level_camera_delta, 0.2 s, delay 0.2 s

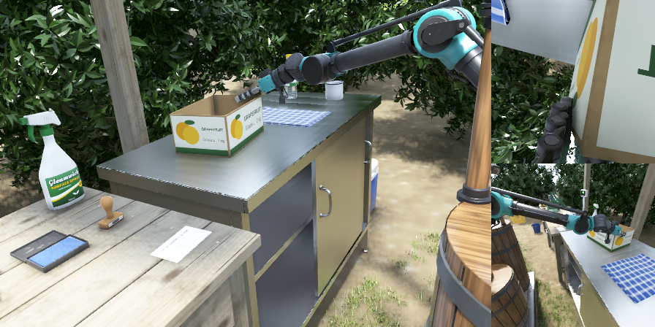R -45 297 1442, -82 42 38, -42 0 -91, 3. Camera 1326, -3 36 93, 100 9 0

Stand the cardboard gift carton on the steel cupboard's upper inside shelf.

R500492500500500500497
